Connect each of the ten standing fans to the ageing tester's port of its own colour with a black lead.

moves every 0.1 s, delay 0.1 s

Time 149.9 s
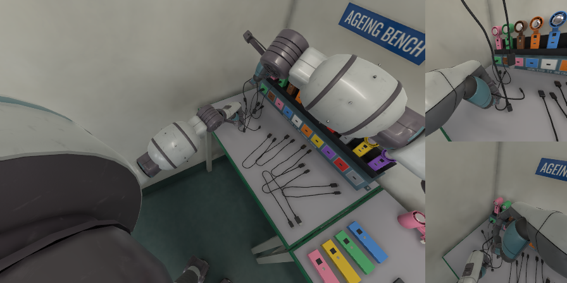C555 R540608395469591529567499574000t525546633i532561635m509556579e621580278 L534673398545589509474522406000t515451653i528443653m509444579e415645296

hold
hold
hold
hold
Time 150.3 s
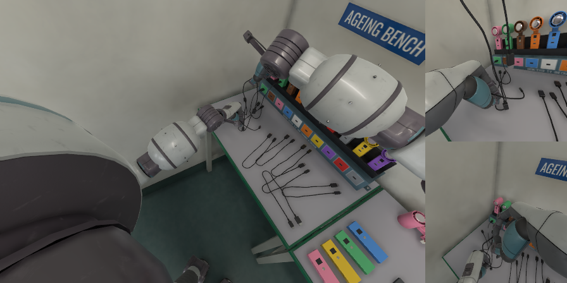C555 R540608395469591529567499574000t525546633i532561635m509556579e621580278 L534673398545589509474522406000t515451653i528443653m509444579e415645296

hold
hold
hold
hold
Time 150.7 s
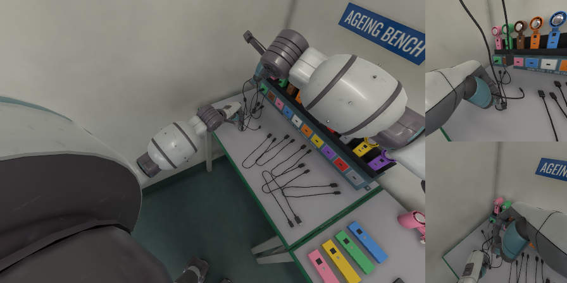C555 R540608395469591529567499574000t525546633i532561635m509556579e621580278 L534673398545589509474522406000t515451653i528443653m509444579e415645296

hold
hold
hold
hold
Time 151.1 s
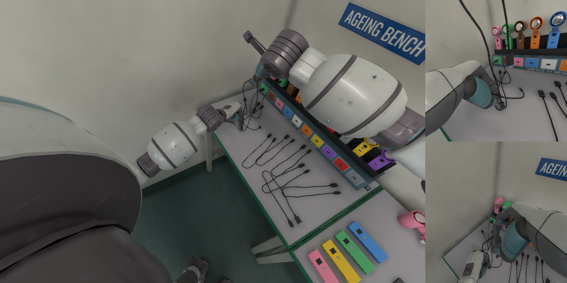C555 R540608395469591529567499574000t525546633i532561635m509556579e621580278 L534673398545589509474522406000t515451653i528443653m509444579e415645296

hold
hold
hold
hold
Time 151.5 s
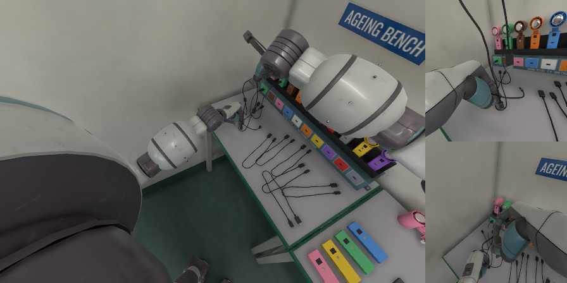C555 R540608395469591529567499574000t525546633i532561635m509556579e621580278 L534673398545589509474522406000t515451653i528443653m509444579e415645296

hold
hold
R501498498 L499503500
R502496497 L499506501t507487496i500507497m500500502
R503494495 L499507501t506504499i498489502m500501507
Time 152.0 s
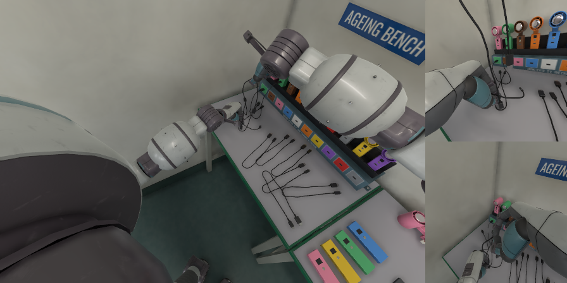C555 R540607394469591529567499574000t525546633i532561635m509556579e621579278 L534674398545589509474522406000t515451653i528443653m509444579e415645295

R504493493 L500506501t506521500i495471502m500501511
R504491492 L500507501t506523500i496467502m500500507
R504491492 L500507502i496476499m500500507
R503491493499500500500 L499505501i498490499m500500503
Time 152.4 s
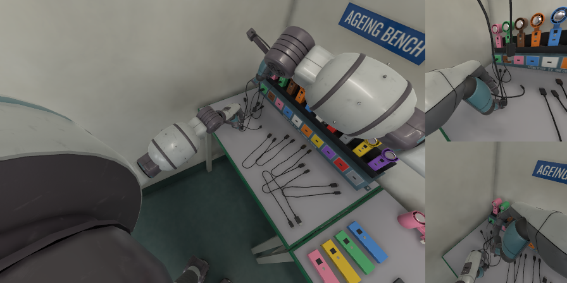C555 R542604391469590529567499574000t525546633i532561635m509556579e623578276 L534676399545589509474522406021t521471653i523414655m509445589e416646295

R504493495 Lm500500502
R502495496 L500500500t500501500m500500501
R501497497
hold
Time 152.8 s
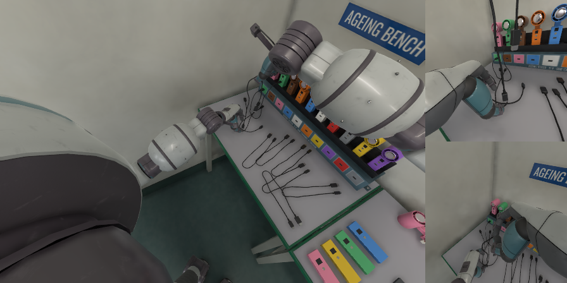C555 R543602389469591528567500574000t525546633i532561635m509556579e625577276 L534677399545589509474522406028t521475653i522409655m509445592e416646295

L500499500
L500496500
R500500500 L499492500
L498488499e495496505
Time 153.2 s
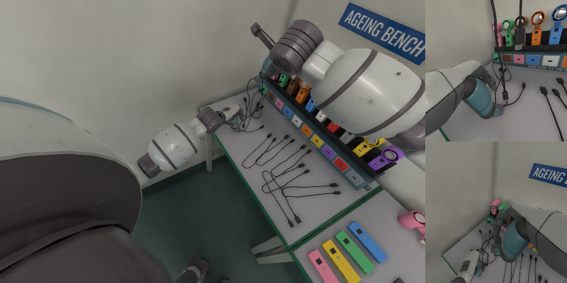C555 R543601389469591528567500574000t525546633i532561635m509556579e625577276 L534676399545589509474522406028t521476653i522409655m509445592e415645295

L497485499
L496482498
L495481498
L493481497
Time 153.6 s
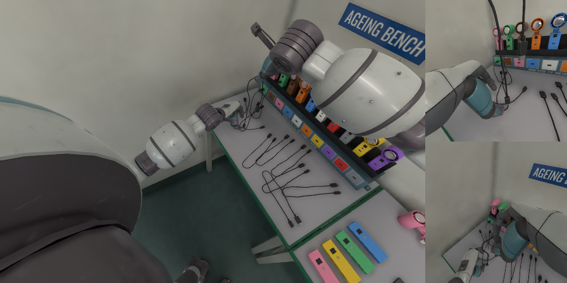C555 R543601389469591528567500574000t525546633i532561635m509556579e625577276 L533671399545589509474523406028t521476653i522409655m509445592e413644297

L493480497
L492481497
L492482497
L493485497
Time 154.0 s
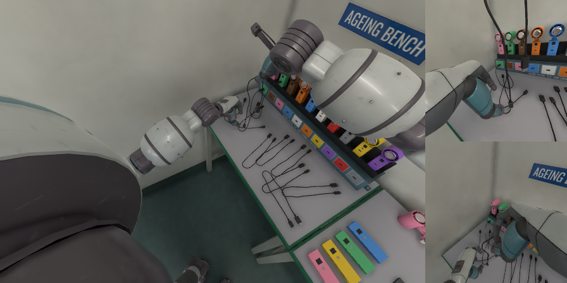C555 R543601389469591528567500574000t525546633i532561635m509556579e625577276 L530662398545589509474523406028t521476653i522409655m509445592e409642298

L494488498
L496491498
L497494499
hold
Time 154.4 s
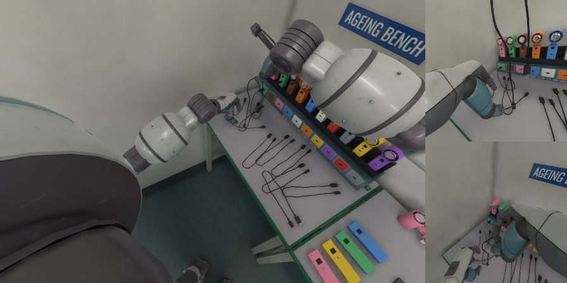C555 R543601389469591528567500574000t525546633i532561635m509556579e625577276 L528657396545589509474523406028t521476653i522409655m509445592e407641298

hold
hold
L500499500
hold
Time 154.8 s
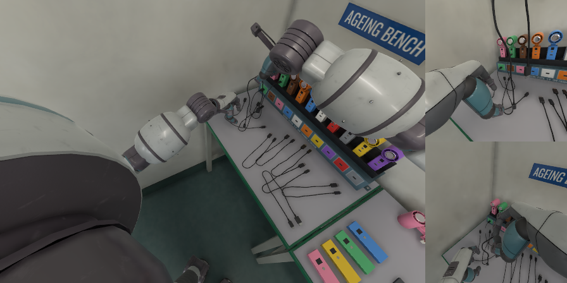C555 R543601389469591528567500574000t525546633i532561635m509556579e625577276 L527657396545589509474522406028t521476653i522409655m509445592e407641298

L500500499499499501500t500497500i500503500
L501501495495497503500t500494500i501507500
L504503490492495505500t500491500i501506500
L511508487489494506500t500496500i501506500
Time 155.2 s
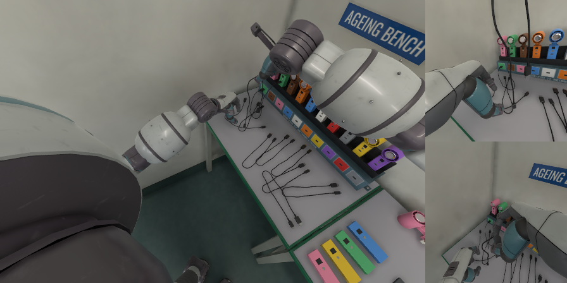C555 R543601389469591528567500574000t525546633i532561635m509556579e625577276 L527657395543590506476518405022t522471653i522414655m509445592e410642299

L518514485489494506500t500497500i501505500
L521517489t500497500i500504500
L520517492498499502500t500501500i500501500
L514514496t500496499i500505499m500500499
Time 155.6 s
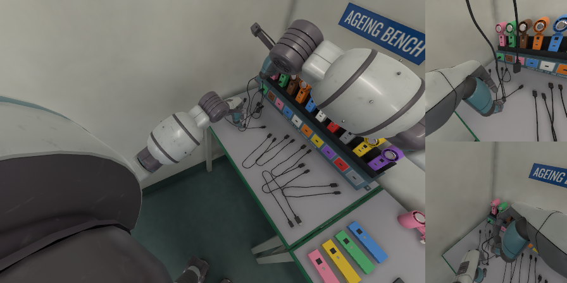C555 R543602389469591528567500574000t525546633i532561635m509556579e624577276 L534663390537593498482505402014t522467653i523419655m509445592e420646299

L508510496t500499500i500501500m499500501
L502505495t500497500i500503500m499500500
L499503493t500502500i500498500m500500501e495500497
L497500493t500499500
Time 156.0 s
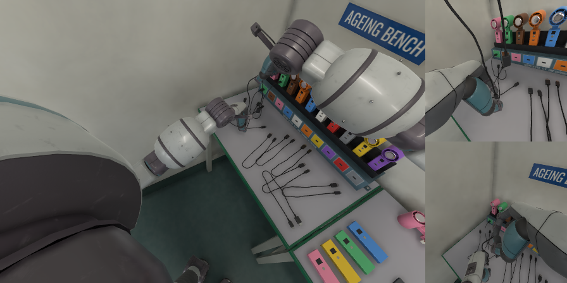C555 R543601389469591528567500574000t525546633i532561635m509556579e625577276 L537667388537593498482505402011t522465653i523421655m508446593e422647297

L497500494
L498500496
hold
hold
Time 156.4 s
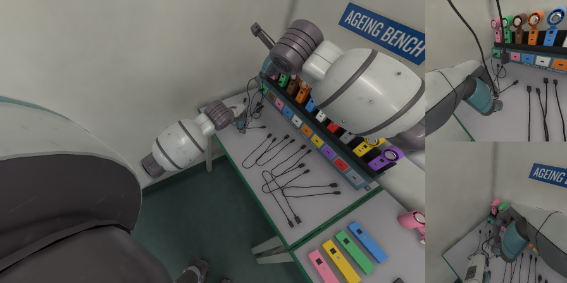C555 R543601389469591528567500574000t525546633i532561635m509556579e625577276 L536666386537593498482506402011t522464653i523420654m509445593e419646296

hold
L500500502t500499500i500501500
L500500504500499500500t499496500i500503500
L500499505500498500500
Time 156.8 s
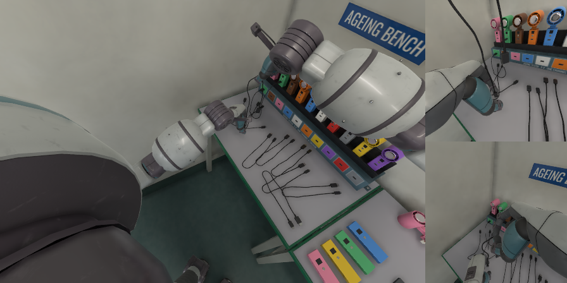C555 R543601389469591528567500574000t525546633i532561635m509556579e625577276 L536666386537593498482505402010t522464653i523420655m509445593e420646297

L500499504t499496500i500504500
L500499504500499500500t500496500i500504500
L499500504499499500500i500504500
Lt500496500i500504500
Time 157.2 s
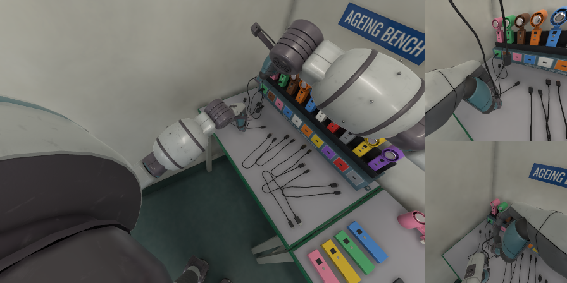C555 R543601389469591528567500574000t525546633i532561635m509556579e625577276 L536666388537593499484505401003t521458653i524425655m509445593e421647297

Lt500496500i500504500
Lt500496500i500504500
Lt500496500i501504500
Lt500499499i500502499
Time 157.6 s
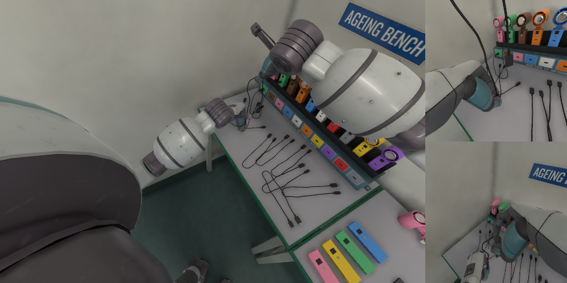C555 R543601389469591528567500574000t525546633i532561635m509556579e625577276 L536666388537593498484505401000t521454653i524429655m509445593e421646297

Lt501493497i502508497m500500497
R501501499 L501499501501500501500t501487495i502513495m500501496
R506504497501500501500 L503497502504504504500t501485495i502514495m500501496
R513508493 L505494504507509508500m500500496
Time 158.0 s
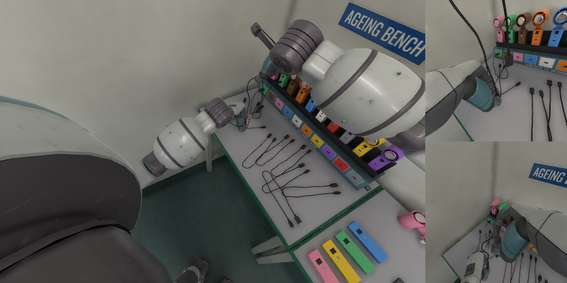C555 R543602389469591528567500574000t525546633i532561635m509556579e625578275 L536666389536593499484505401000t521453652i525431654m509446590e421646298

R520513490501500501500e515506479 L508491506510514512500m500500496
R524515488502500502500e517507474 L510488508513518515500t502486496m500500496
R526517488502501502500e518509471 L512486509515522518500m500500496
R526518487502501502500e516511470 L512486510517524520500
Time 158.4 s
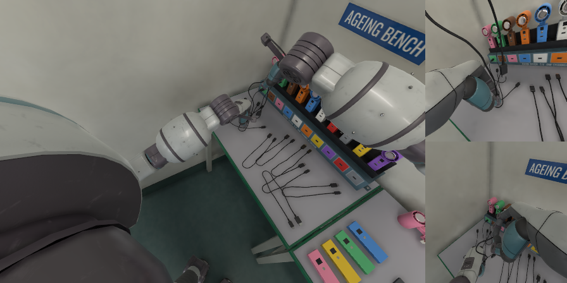C555 R551607385467589530567500574000t525546633i532561635m509556579e632581265 L539662392519598508461515409000t521453652i525431654m509446585e420639311

R526519488502501502500e515511470 L512487510517525520500m500500496
R526519489502501503500e514511470 L512488510517525520500
R526521490502501503500e513511470 L512489509517525520500
R526520490503501503500e512510470 L513488509518525520500m500499498
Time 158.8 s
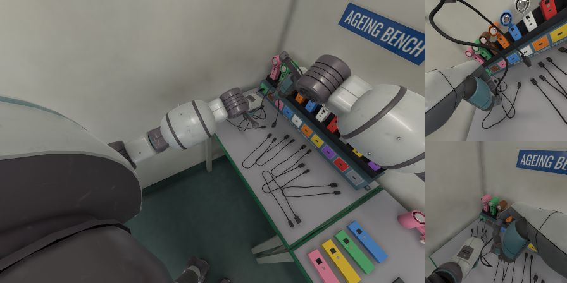C555 R562615381464587533568500573000t525546633i532561635m509556579e637586253 L543657397497595530428518433000t521452653i524431654m509446580e419629327

R525521491503501502500 L512489509518525520500
R525522492503501503500 L512491509517525520500
R525524494503501503500 L512492509517525520500
R525523496503501503500 L511492510517525520500
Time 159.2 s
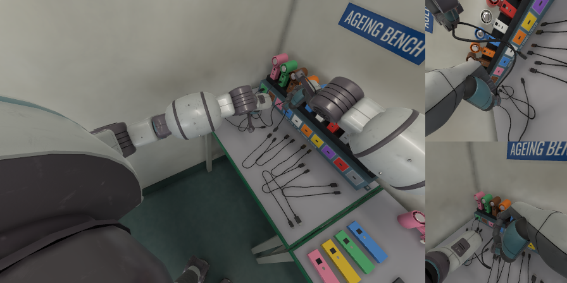C555 R572623377462585537569500572000t525546633i532561635m509556579e641590242 L547653402486582556406506467000t521452653i524431654m509445579e421619338

R523525498503501503500 L511494509517525521500
R522525499503501503500e503508480 L511495509517525521500
R521526501503501503500e502508483 L511496509517525520500
R520527504504501503500e499510486 L511497510517525520500
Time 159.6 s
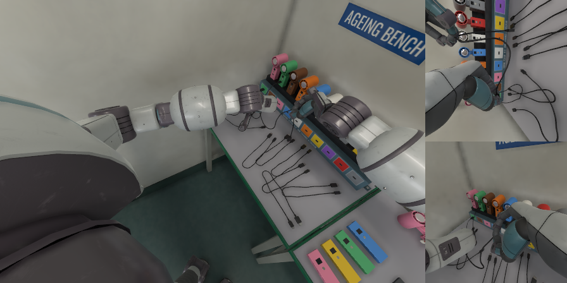C555 R581633377459581541570500572000t525546633i532561635m509556579e642594234 L552649406488561579402481500000t521452653i524431654m509445579e422610347

R518529507504501504500e496514490 L511499510517525520500
R516528510504501504500e494515494 L512499511517525520500
R513528513504502504500e491516499 L512501510517525521500
R510528516504502503500 L512502511517525521500
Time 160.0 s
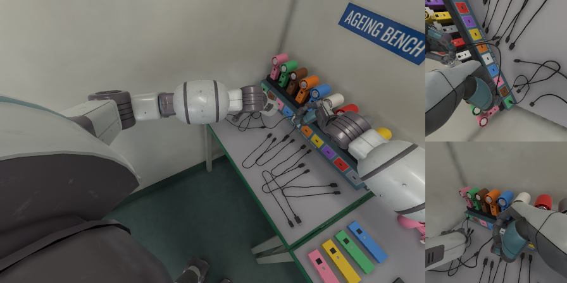C555 R588644380455577545571500571000t525546633i532561635m509556579e640599231 L557648411505538592416451524000t521452653i524431654m509445579e424600354

R507526518504502503500 L512503511517525521500
R504525519503501503500 L513505512517525520500
R501521517503501503500 L514506512517525520500
R501516515503501502500 L515505513518525521500
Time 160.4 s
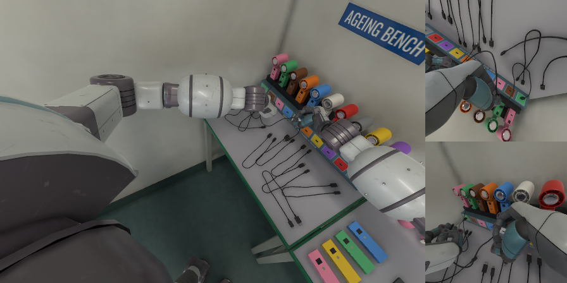C555 R591655388452573549572500570000t525546633i532561635m509556579e635605234 L564649416530519593445423533000t521452653i524431654m509445579e428592360

R500511511 L517505514518525521500
R500506508501501501500 L519505515517524520500
R500503504 L526506519514521518500
L532508521511517515500
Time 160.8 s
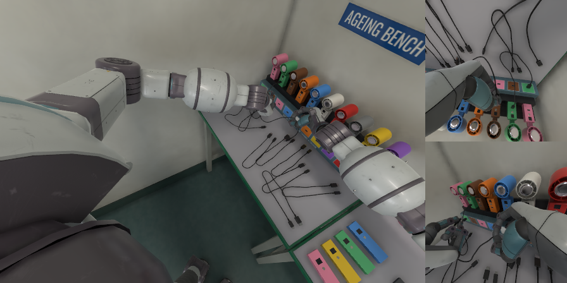C555 R591659392451571551573500569000t525546633i532561635m509556579e632608237 L572650421557509582481405524000t521452653i524431654m509445579e437582366

L534507520507510509500
L532506517
L525503512
L516501508
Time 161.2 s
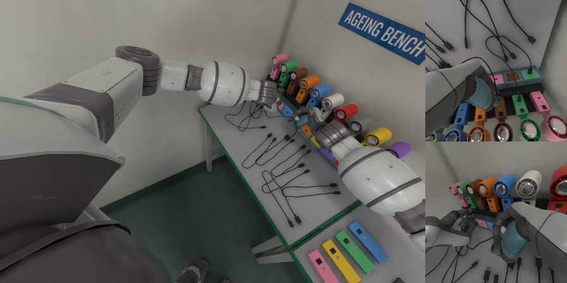C555 R590659392451571551573500569000t525546633i532561635m509556579e632608236 L586653429566509575494402517000t521452653i524431654m509445579e451580367

L507500504
Lt503487495m500499500
hold
hold
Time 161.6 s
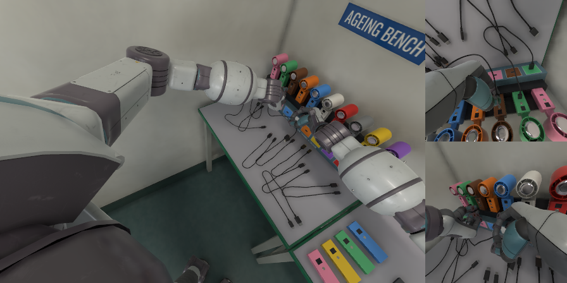C555 R591659392451571551573500569000t525546633i532561635m509556579e632608236 L589653430565509575494402518000t522452652i524431654m509444579e454580368

hold
L502499500
L504499501499500499500
L505499502
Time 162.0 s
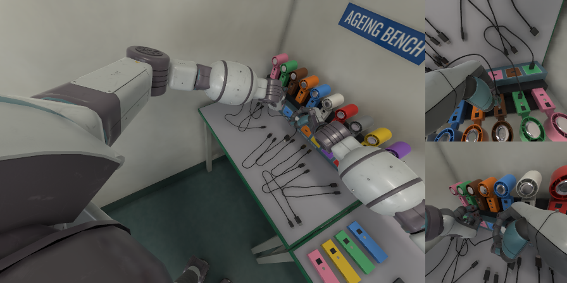C555 R591659392451571551573500569000t525546633i532561635m509556579e632608236 L590653430565509575493402518000t522452652i524431654m509444579e454580368

L504500502
L503500502
L503500502
L503499502
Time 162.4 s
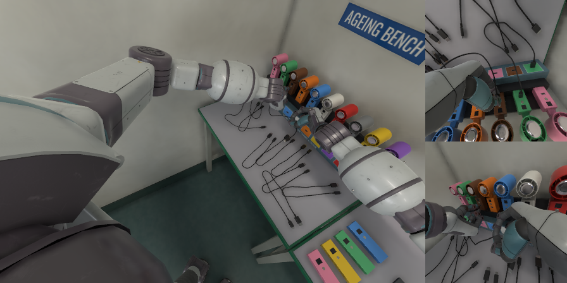C555 R591659392451571551573500569000t525546633i532561635m509556579e632608236 L591653431565509575493402519000t522452652i524431654m509444579e456580367

L503500501
L503500501
L504500502
hold
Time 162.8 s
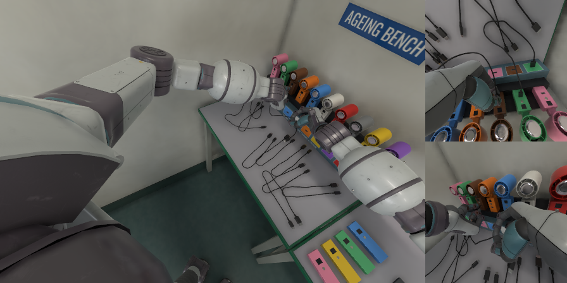C555 R591659392451571551573500569000t525546633i532561635m509556579e632608236 L592653432565510575493402519000t522452652i524431654m509444579e457580368

L504499502
hold
hold
hold
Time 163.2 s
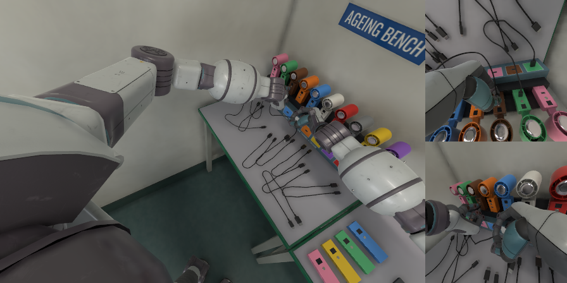C555 R591659392451571551573500569000t525546633i532561635m509556579e632608236 L592653432565510575493402519000t522452652i524431654m509444579e457580368

L504500502503501501500t503481493i504521491
L504500502504501501500t503479492i504523490
L505500502499500499500
L505499502494500497500t503478492
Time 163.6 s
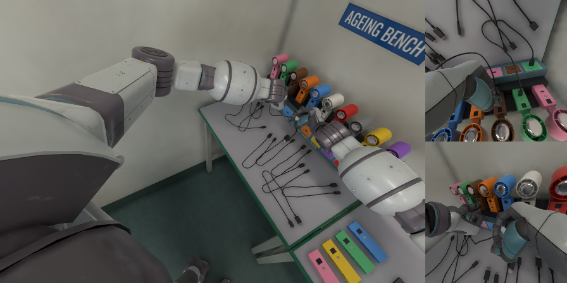C555 R591659392451571551573500569000t525546633i532561635m509556579e632608237 L592653432565509575494402517000t522452652i525431654m509444579e457581367

L505499502498500499500
L505500503505500502500
L505500502502500500500
L505499503496500497500
